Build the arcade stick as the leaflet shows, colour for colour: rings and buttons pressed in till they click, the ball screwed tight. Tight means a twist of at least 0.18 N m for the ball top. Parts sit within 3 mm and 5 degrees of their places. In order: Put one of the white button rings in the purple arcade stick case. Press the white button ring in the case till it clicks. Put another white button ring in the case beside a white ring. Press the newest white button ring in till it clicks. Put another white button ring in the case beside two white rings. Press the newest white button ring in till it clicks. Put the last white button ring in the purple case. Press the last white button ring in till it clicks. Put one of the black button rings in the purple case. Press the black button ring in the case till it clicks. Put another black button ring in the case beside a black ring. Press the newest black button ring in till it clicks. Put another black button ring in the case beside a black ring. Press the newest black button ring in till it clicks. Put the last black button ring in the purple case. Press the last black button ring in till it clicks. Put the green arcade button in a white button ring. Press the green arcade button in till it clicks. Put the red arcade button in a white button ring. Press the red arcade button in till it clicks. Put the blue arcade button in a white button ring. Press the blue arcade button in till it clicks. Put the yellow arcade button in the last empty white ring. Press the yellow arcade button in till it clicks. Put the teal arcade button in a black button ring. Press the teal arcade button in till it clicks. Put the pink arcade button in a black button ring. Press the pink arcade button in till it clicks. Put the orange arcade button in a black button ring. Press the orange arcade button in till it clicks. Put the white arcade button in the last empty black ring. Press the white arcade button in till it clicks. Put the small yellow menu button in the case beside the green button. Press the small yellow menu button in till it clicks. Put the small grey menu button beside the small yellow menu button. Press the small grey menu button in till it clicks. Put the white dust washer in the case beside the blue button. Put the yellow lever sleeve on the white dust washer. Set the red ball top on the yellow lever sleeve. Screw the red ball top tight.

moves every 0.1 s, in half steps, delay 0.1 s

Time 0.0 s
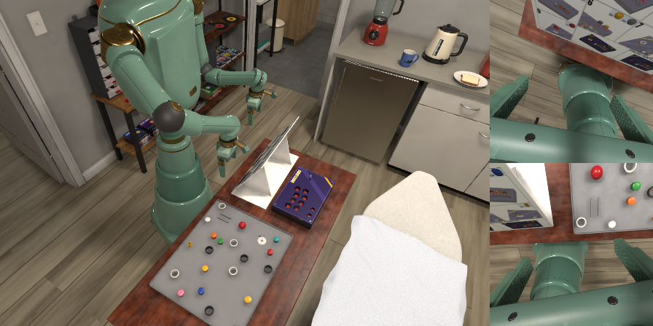C545 R493736482500600500465500406110e451640438 L521736566500600500465500406110e458693600

hold
R498500500500504500500 L497498506498502498500
R498498500500510500493 L494494515497506495500
R496496499500516500500 L487490530493510491500
R494496497500522500494 L483488542490516488500
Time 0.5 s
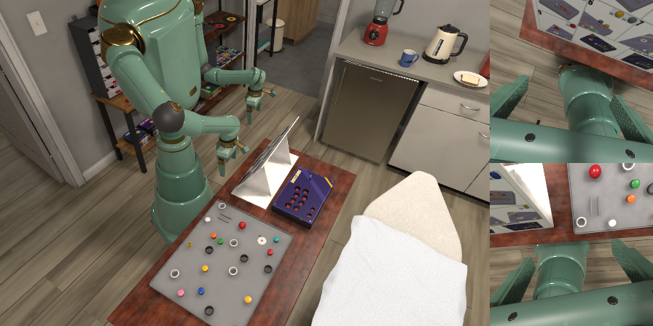C545 R493735482500600500460500408103e451641438 L521735568503600498462499407110e456693602

R492496497500530500500 L479484553486520484500
R492496497500534500493 L476482561485522481500
R492496497500536500500 L472480564483524481500
R493494495500538500494 L472480564483526481500
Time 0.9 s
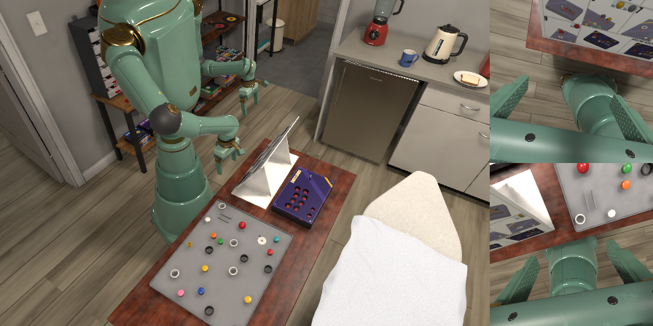C545 R491735481500600500440500420090e449641436 L516732580514598486449495414110e447694619

R493494495500538500500 L472478564483526479500
R492496497500536500494 L472478564483526479500
R492496497500536500500 L472478562483526481500
R493496495500538500493 L472478564483526481500
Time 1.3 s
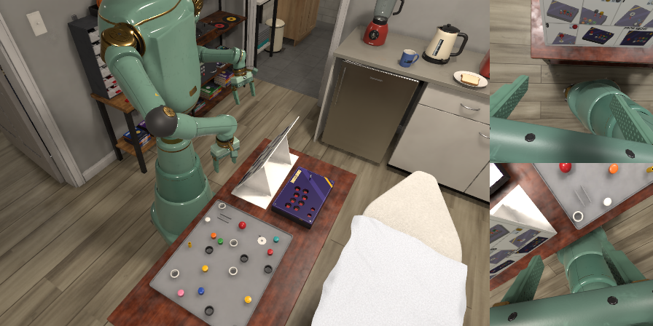C545 R490734480500600500420500440078e446643435 L510727595524592470432494427110e434686642

R493496495500538500500 L472478564483524479500e430440560
R492494497500538500494 L472478564481524479500e432438546
R493494495500536500500 L473480558483524481500e445442538
R493496495498536500494 L475482553486520484500
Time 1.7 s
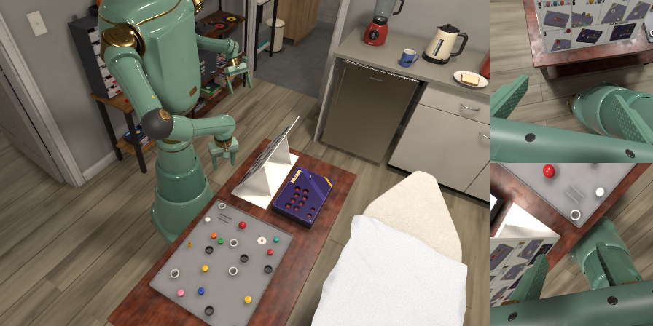C545 R488733479500600500406500465065e443644434 L504722608530583453419496441110e420673656

R493498495500538500500 L481488542490514488500
R493496495500538500493 L487490530493510491500
R493494495500538500500 L493494517495506495500
R492496497500536500496
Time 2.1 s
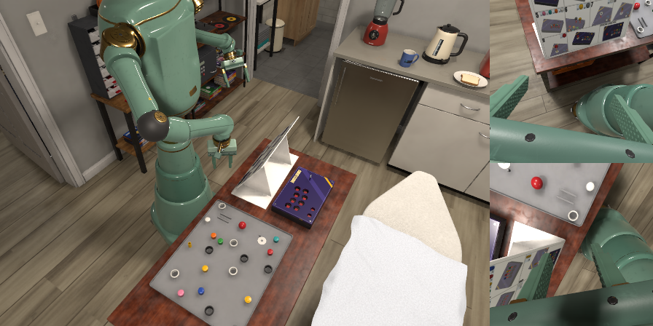C545 R487732478500600500400500493052e440645432 L500720617532577445413500450110e413664661

R494496497500534500500
R495496495500530500500
R494496497500524500500
R496498499500516500500 L498500500
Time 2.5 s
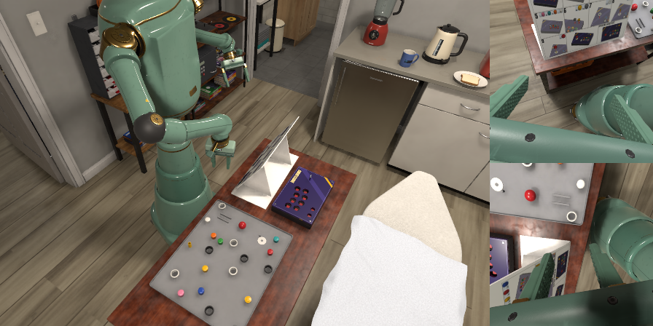C545 R485731477500600500401500517048e438646431 L500720617532577444413500450110e413664661

R498500500500508500500
R500500500500502500503
hold
R500498500500500500496
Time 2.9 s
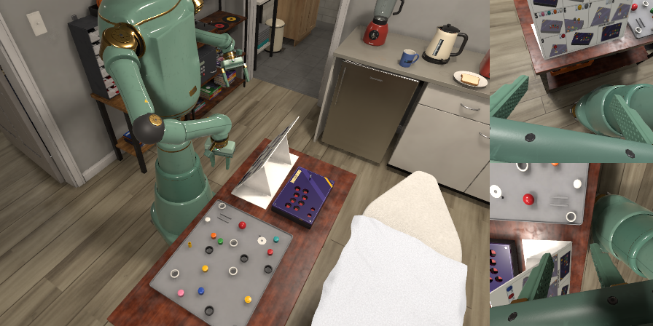C545 R485731477500600500403500522051e437646431 L500720617532577444413500450110e413664661

hold
hold
hold
R500502500 L500502500e503498507
R500510500e500512500 L500510500e507494519
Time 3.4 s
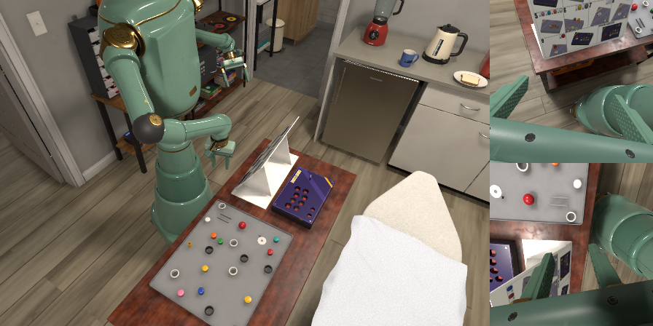C545 R485731477500600500403500523046e437646431 L500720617532577444413499450110e413664661

R500522500e500522500 L500522500e512496526
R500532500e500532498 L500532500e512504526
R500540500e502540498 L500540500e512514524
R498548500e502546500 L498548500e515520523
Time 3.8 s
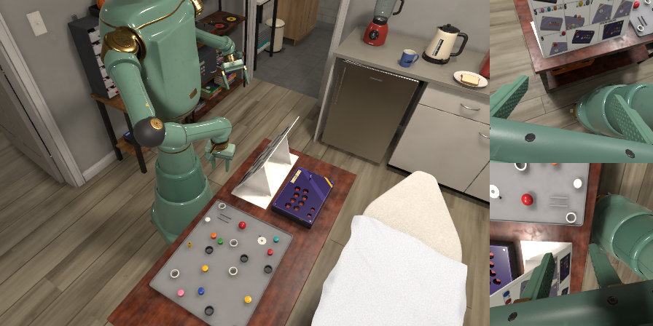C545 R485736477500600500403500523046e437651431 L500724617532577444413500450110e415664666

R500550500e502546500 L498550500e513524518
R500548500e502546500 L500548500e512526514
R500544500e502542498 L500544500e510526512
R498542500e502542498 L500540500e509526509
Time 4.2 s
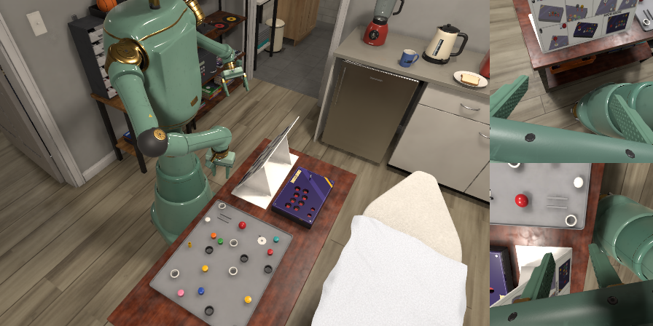C545 R485746477500600500403500523046e438661431 L500735617532577444413500450110e418669670

R500538500e503540496 L500538500e509526509
R500540500e503542496 L498540500e509528507
R500542500e503544496 L498542500e509530507
R498544500e503546496 L500542500e509530507
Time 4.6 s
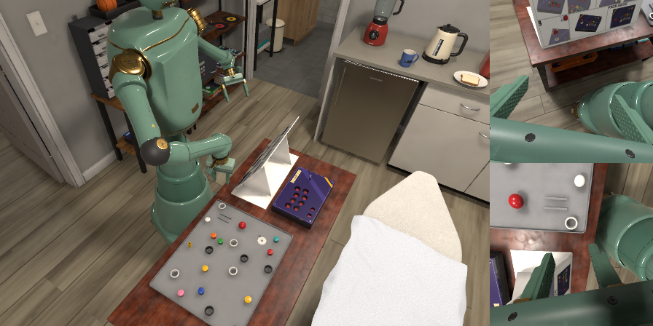C545 R485755477500600500403500523046e438670431 L500744617532577444413500450110e420675672

R500544500e503546496 L500544500e511530508
R500542500e503544496 L500542500e511530506
R500540500e503542496 L500542500e509528506
R498540500e503542496 L500540500e509528506
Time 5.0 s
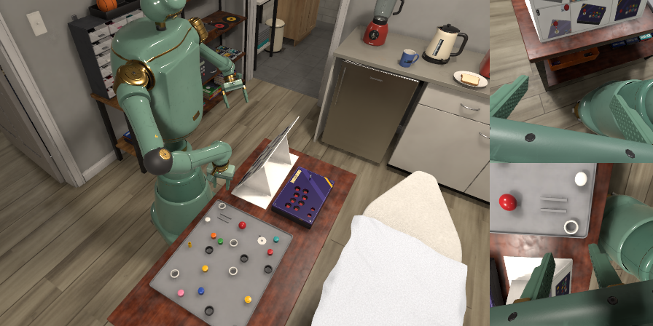C545 R485765477500600500403500522046e439680430 L500754617532577444413500450110e422681673

R498542500e505544497 L498542500e511528506
R500542500e505544497 L500542500e511528506
R500540500e505542497 L500538500e511526506
R500540500e503542496 L500538500e511524506
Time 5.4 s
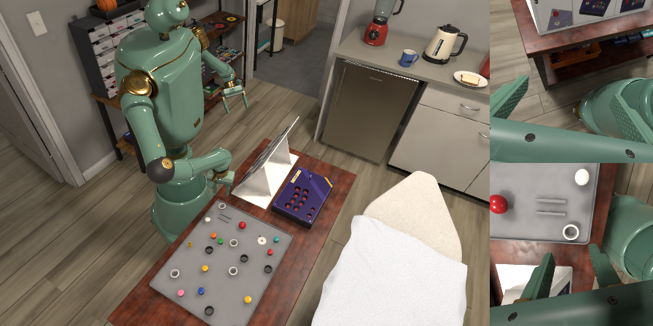C545 R485774477500600500403500523046e440689429 L500763617532577444413500450110e424687674

R500538500e503542496 L500538500e513522506
R500532500e503538494 L498534500e513520506
R500524500e504534490 L500524498e511514508
R500512500 L500512498e513506506
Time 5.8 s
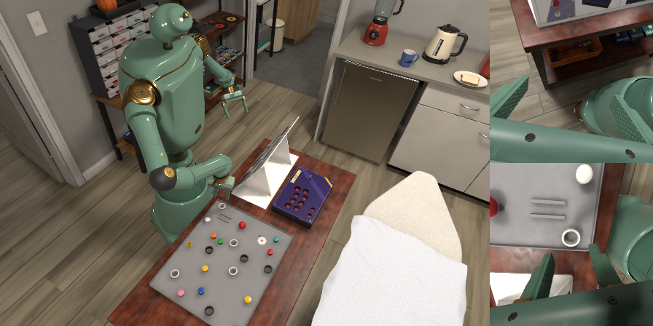C545 R485782477500600500403500523046e440698428 L500771617532577444413500450110e427692676

L500504500e509496506
hold
hold
hold
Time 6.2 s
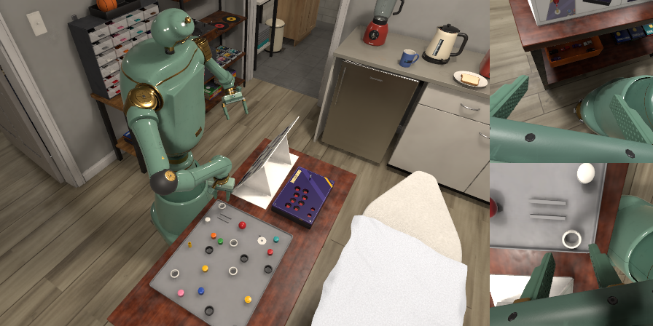C545 R485784477500600500403500523046e440700427 L500772617532577444413500450110e428692677

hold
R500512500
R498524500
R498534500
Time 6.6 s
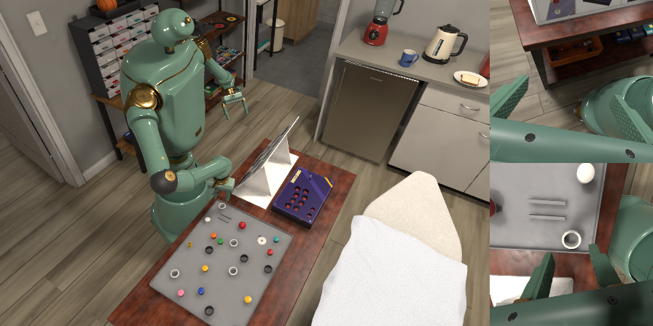C545 R485785477500600500403500523046e441701427 L500772617532577444413500450110e428692677

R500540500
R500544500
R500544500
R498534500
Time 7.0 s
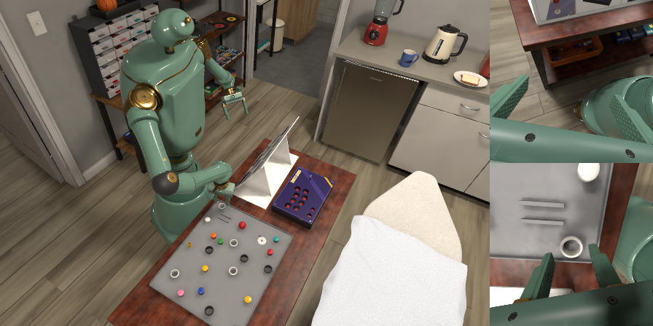C545 R485793477499600500403499523046e441705430 L500772617532577444413500450110e428692677

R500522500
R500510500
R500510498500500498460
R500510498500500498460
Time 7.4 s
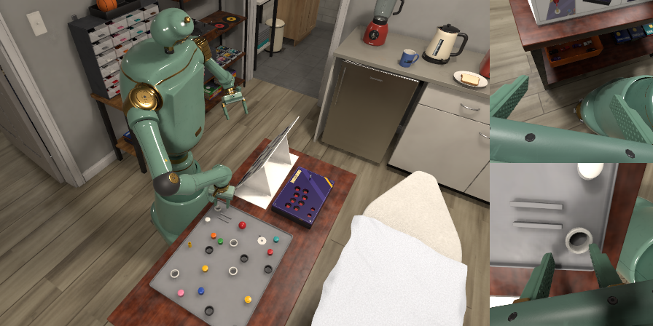C545 R485797477499600500403499523047e441707431 L500772617532577444413500450110e428692677

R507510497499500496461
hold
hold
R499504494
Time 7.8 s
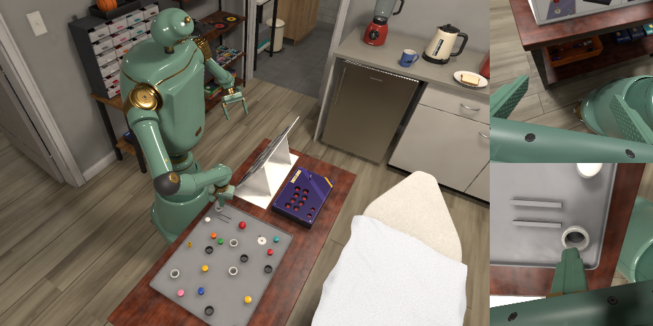C545 R485797478499600500403499523000e441707432 L500773617532577444413500450110e428692677

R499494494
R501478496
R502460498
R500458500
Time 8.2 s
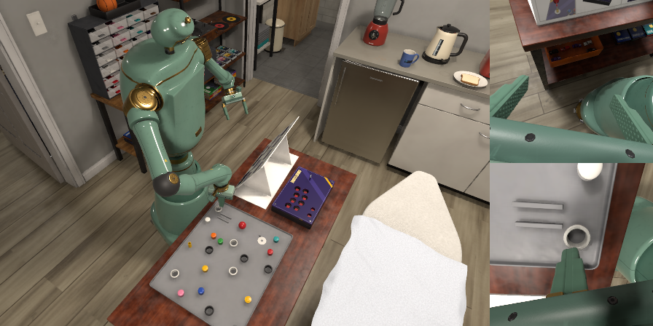C545 R485795477500600500403500523000e441706430 L500773617532577444413500450110e428692677

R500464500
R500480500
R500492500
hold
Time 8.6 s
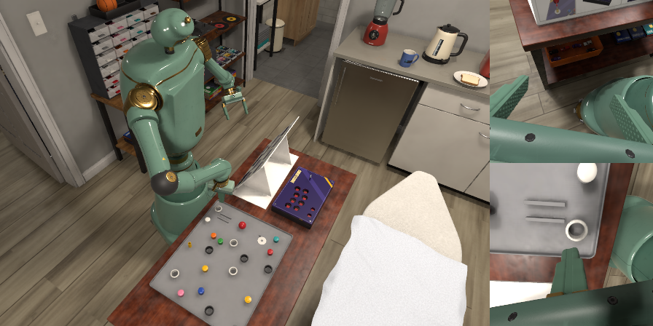C545 R485788477500600500403500523000e441702428 L500772617532577444413500450110e428692677

hold
R493500495500500500540
R486500488500500500540
R484500485500500500540
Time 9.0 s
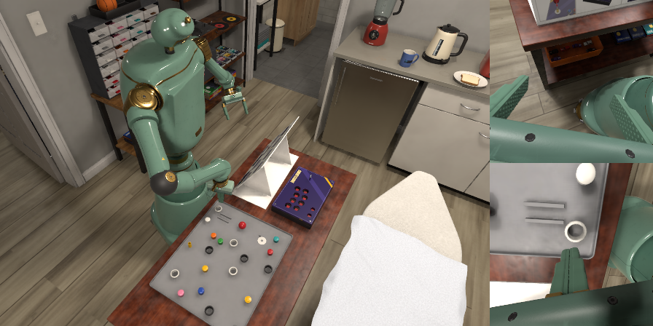C545 R484788476500600500403500523015e440702428 L500773617532577444413500450110e428692677

R486500488500500500516
R489500492
hold
hold
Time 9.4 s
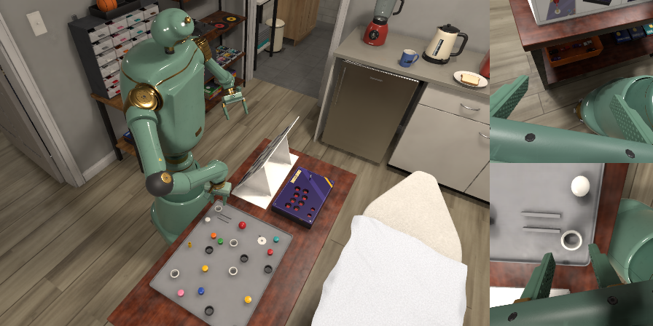C545 R481788474500600500403500523046e437701426 L500772617532577444413500450110e428692677

hold
R498500498500494500500
R498500498500488500500
R498502498500482500500
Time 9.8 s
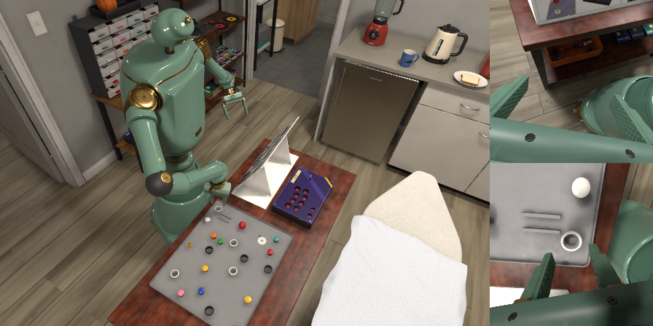C545 R481788473500600500402500520046e437701426 L500773617532577444413500450110e428692677

R500504500500476500500
R500504500500470500500
R498502498500466500500
R498502498500466500500
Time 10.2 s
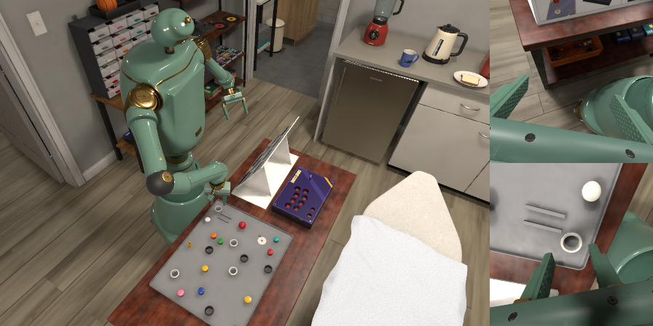C545 R481789473500600500400500500046e438700426 L500773617532577444413500450110e428692677

R498504498500466500500
R500504498500466500500
R500504500500466500500
R500504500500464500500
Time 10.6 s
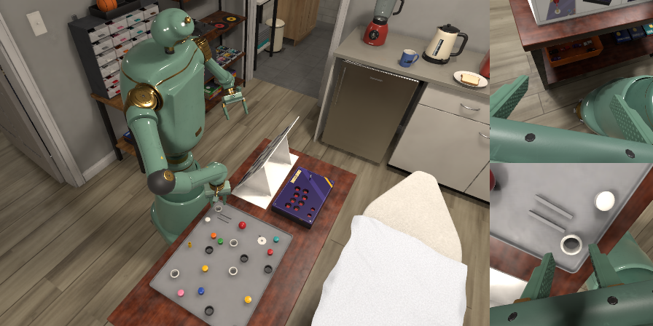C545 R481790473500600500403500475046e439699426 L500773617532577444413500450110e428692677

R498504500500464502500
R498502500500470502500
R500502500502476500500
R500502500502482500500
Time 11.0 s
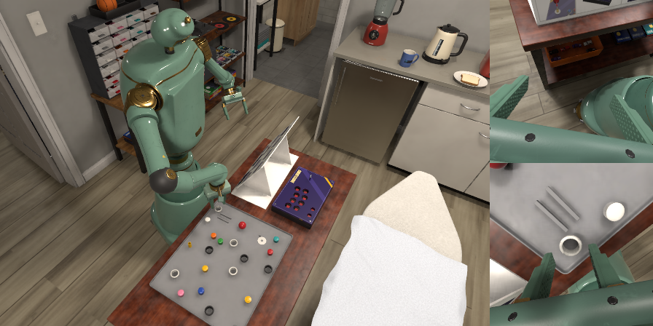C545 R481791473500600500412500452046e441697426 L500773617532577444413500450110e428692677

R500502500500488500500
hold
R500500500500498500500
hold
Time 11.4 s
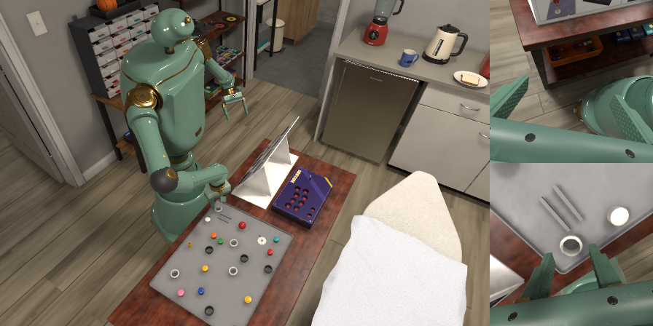C545 R481791473500600500416500445046e441697426 L500773617532577444413500450110e428692677

hold
R500512500
R500526500
R498530500
R498528500
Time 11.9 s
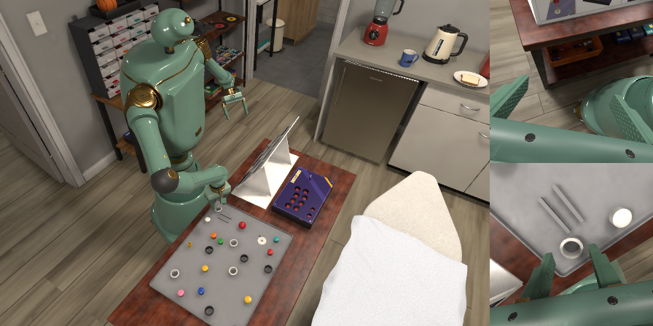C545 R481794473500600500416500445046e442699427 L500773617532577444413500450110e428692677

R500520500
R500512500
R500506500
hold
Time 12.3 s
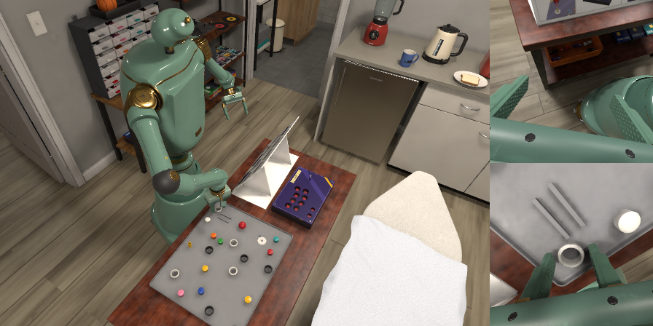C545 R481799473500600500416500445046e442701428 L500773617532577444413500450110e428692677

hold
R500500500500500500460
R500500500500500500460
R500500500500500500461
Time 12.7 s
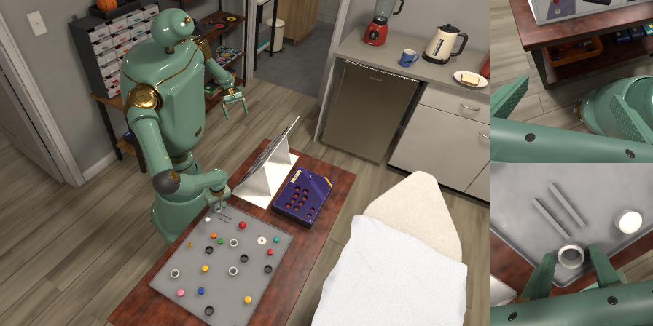C545 R481799473500600500416500445039e442702429 L500773617532577444413500450110e428692677

hold
R498498500
R498490500
R500482500
R500470500
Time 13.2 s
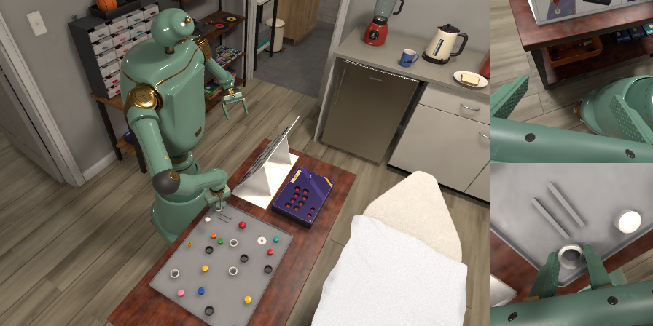C545 R481798473500600500416500445033e442701428 L500773617532577444413500450110e428692677

R500460500
R500460500
R500466500
R500480500
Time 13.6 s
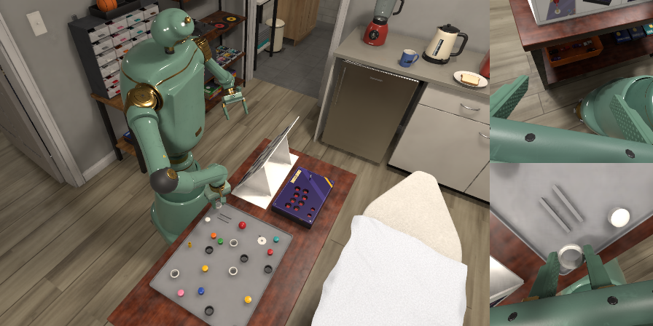C545 R481791473500600500416500445033e441697426 L500773617532577444413500450110e428692677

hold
hold
R502484498
R505466497
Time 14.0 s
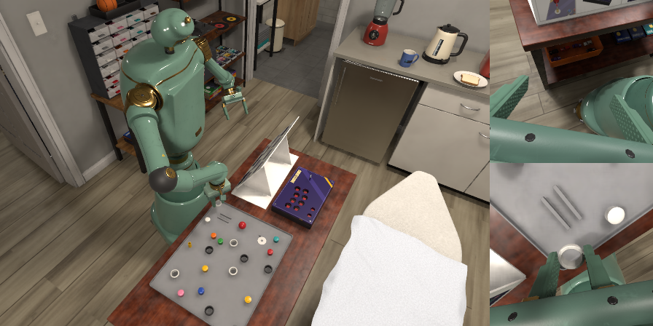C545 R481788473500600500416500445033e441695425 L500773617532577444413500450110e428692677

R507446495
R509430493
R516414490
R520404489
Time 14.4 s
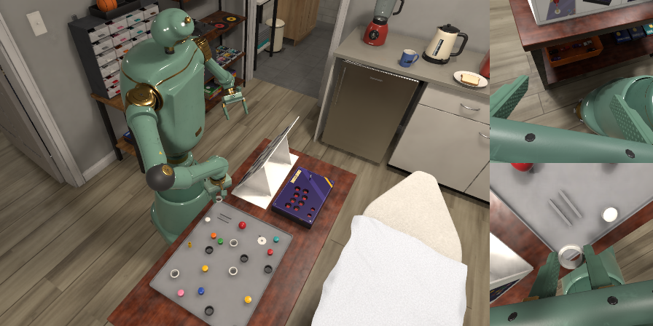C545 R482777471500600500416500445033e440689423 L500773617532577444413500450110e428692677

R523400485
R523400483
R527400482
R531402481
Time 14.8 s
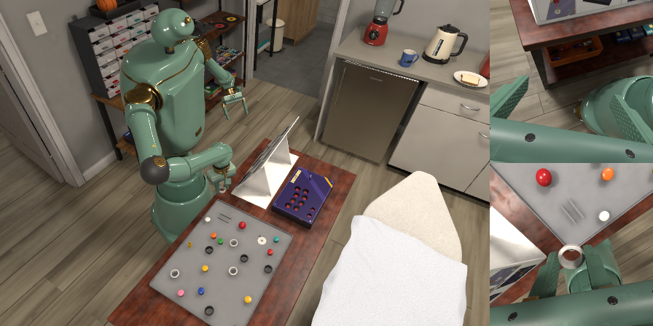C545 R487756468500600500416500445033e438678420 L500773617532577444413500450110e428692677

R534404477
R536406475
R539408474
R543410470
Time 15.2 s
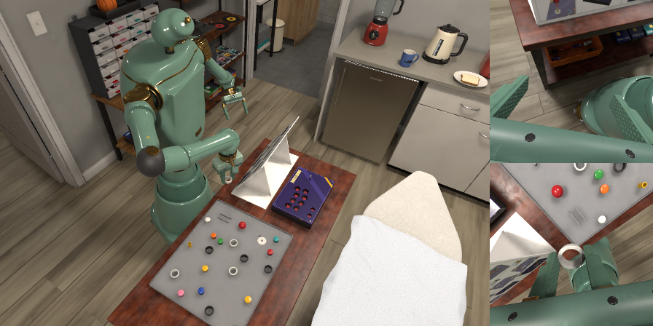C545 R494735464500600500417500445033e438667419 L500773617532577444413500450110e428692677

R548412467
R552416466498500500500
R557422462
R559430459
